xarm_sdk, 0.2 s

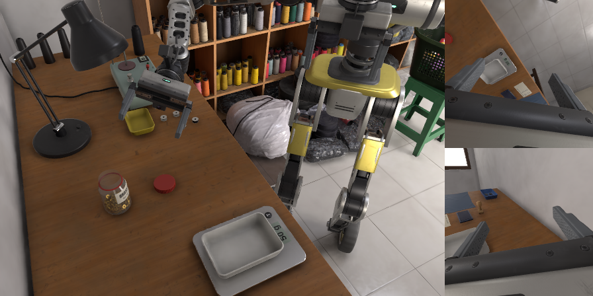R 542 -401 267, 98 16 -14, 20 -93 31, 110. L 399 -58 389, 0 0 -100, 0 100 0, 110. Camera 1031 -75 742, -68 -23 -69, -33 94 1
right.set_servo_cartesian([542.3, -401.5, 267.0, 114.8, -70.0, 76.0])
right.set_gripper_position(850)
left.set_servo_cartesian([399.3, -57.9, 388.8, -180.0, 0.0, -179.9])
left.set_gripper_position(850)

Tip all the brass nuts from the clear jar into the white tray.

right.set_servo_cartesian([535.9, -435.2, 213.7, 142.3, -75.0, 36.2])
left.set_servo_cartesian([399.3, -57.7, 388.5, -180.0, 0.0, -179.8])
